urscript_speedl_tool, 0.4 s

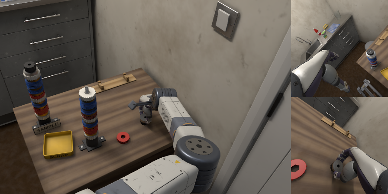R 59 795 733, 0 100 0, -31 0 95, 35, tips 15 21 124, 24 71 125, 7 72 125, -10 43 56, -22 42 51. L -456 410 606, 0 100 0, 25 0 -97, 96, tips 15 12 123, 21 -106 124, 4 -106 125, -13 -107 122, -28 -104 102. Base. Camera 828, 5 68 73, 100 -7 0

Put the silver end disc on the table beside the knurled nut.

speedl(in_tool([0.000, 0.000, -0.002, 0.00, 0.00, 0.00]), a=5) # right
rq_move(142) # right
set_thumb([-0.003, -0.055, 0.010]) # right
set_index([0.003, 0.036, 0.005]) # right
set_middle([0.000, 0.031, 0.007]) # right
set_ring([0.000, 0.000, 0.000]) # right
set_little([0.000, 0.000, 0.000]) # right
speedl(in_tool([0.000, 0.000, 0.000, 0.00, 0.00, 0.00]), a=5) # left
rq_move(0) # left
set_thumb([0.000, 0.000, 0.000]) # left
set_index([0.000, 0.000, 0.000]) # left
set_middle([0.000, 0.000, 0.000]) # left
set_ring([0.000, 0.000, 0.000]) # left
set_little([0.000, 0.000, 0.000]) # left
set_base([0.000, 0.000, 0.000])
